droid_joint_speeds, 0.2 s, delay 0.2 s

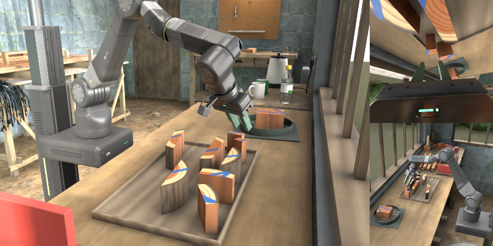R joints 18 49 55 36 73 -90, 693 -123 124, 26 51 -82, -89 45 0, 34. Torso joints 399. Base. Camera 861 -1008 402, -35 89 -29, 93 37 0

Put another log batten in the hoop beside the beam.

[0.01, 0.05, 0.09, 0.03, -0.11, -0.10, 0.57, 0.000, 0.000, 0.000, 0.00]
